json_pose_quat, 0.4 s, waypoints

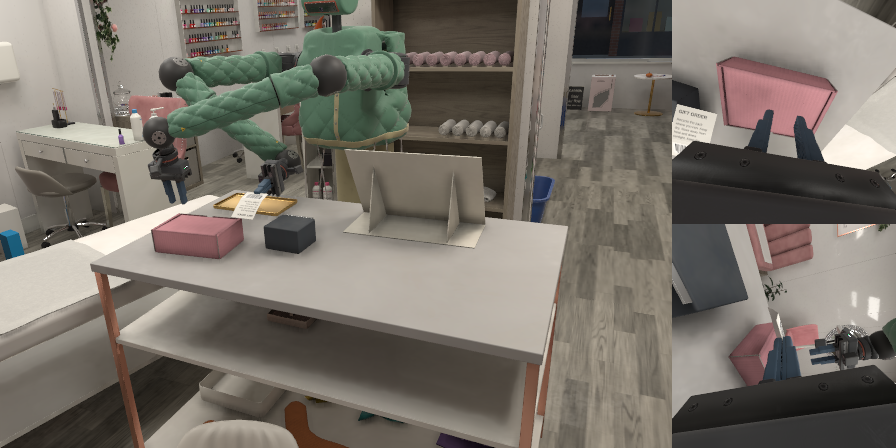R 742 100 148, 97 13 -21, 21 3 98, 0. L 949 -34 173, -17 -4 -98, 21 -98 0, 30. Base. Camera 2005 1186 671, -79 -50 -36, -52 85 -4
{"right": {"position": [0.742, 0.100, 0.148], "rotation": [0.414, 0.510, 0.588, 0.473], "gripper": 0.000}, "left": {"position": [0.949, -0.034, 0.173], "rotation": [0.009, 0.991, 0.105, -0.087], "gripper": 0.030}, "base": [0.000, 0.000, 0.000]}

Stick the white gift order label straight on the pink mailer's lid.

{"right": {"position": [0.833, -0.035, 0.145], "rotation": [0.393, 0.489, 0.605, 0.490]}, "left": {"position": [0.948, -0.036, 0.174], "rotation": [0.008, 0.991, 0.105, -0.087]}}
